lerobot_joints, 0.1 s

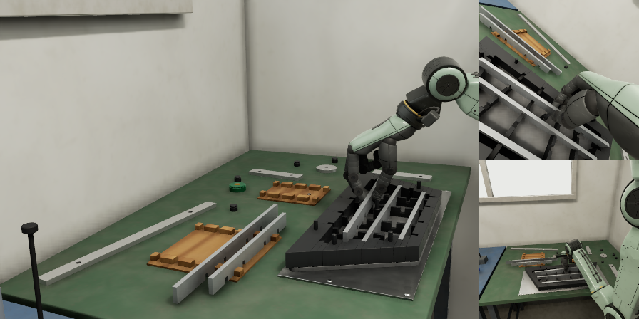R joints -15 -5 125 -13 -85 18, 513 91 64, 1 0 -100, 100 -10 1, 3, tips 19 45 148, 30 67 150, 8 67 149, -14 51 67. Torso joints 726. Base. Camera 426 1174 417, 31 -92 -25, -95 -31 -4
{"j1.pos": -15.5, "j2.pos": -4.8, "j3.pos": 125.2, "j4.pos": -12.9, "j5.pos": -84.7, "j6.pos": 18.1, "grip.pos": 2, "thumb_x.pos": 19.3, "thumb_y.pos": 45.4, "thumb_z.pos": 148.3, "index_x.pos": 30.4, "index_y.pos": 67.3, "index_z.pos": 149.9, "middle_x.pos": 8.0, "middle_y.pos": 67.1, "middle_z.pos": 149.2, "ring_x.pos": -13.7, "ring_y.pos": 50.8, "ring_z.pos": 67.4, "t1.pos": 726.4, "forward.pos": 0.0, "left.pos": 0.0, "turn_left.pos": 0.0}

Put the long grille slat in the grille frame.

{"j1.pos": -15.8, "j2.pos": -6.6, "j3.pos": 125.4, "j4.pos": -13.5, "j5.pos": -81.2, "j6.pos": 20.6, "grip.pos": 0, "thumb_x.pos": 21.5, "thumb_y.pos": 62.2, "thumb_z.pos": 142.3, "index_x.pos": 28.6, "index_y.pos": 57.6, "index_z.pos": 146.2, "middle_x.pos": 7.7, "middle_y.pos": 59.7, "middle_z.pos": 145.8, "ring_x.pos": -13.7, "ring_y.pos": 50.9, "ring_z.pos": 67.4, "t1.pos": 726.4, "forward.pos": 0.1, "left.pos": 0.0, "turn_left.pos": 0.0}
